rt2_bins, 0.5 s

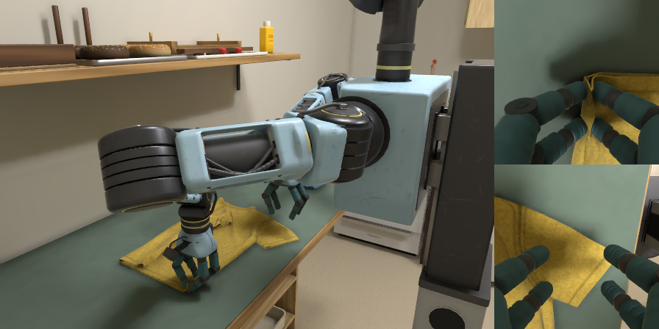R 315 -90 872, 0 0 -100, -100 -1 0, 45, tips 19 -30 131, 19 31 131, -19 31 131, -19 -30 131. L 359 229 815, 0 0 -100, 100 1 0, 0, tips 18 18 130, 19 3 128, -19 3 128, -19 19 129. Base. Camera -106 747 1315, 52 -80 -32, -84 -54 -1

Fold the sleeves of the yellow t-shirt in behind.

0 114 134 104 128 128 128 154 128 128 128 128 128 128 128 128 128 128 128 128 128 128 128 128 128 128 255 128 128 128 128 128 128 128 128 128 128 128 128 128 128 128
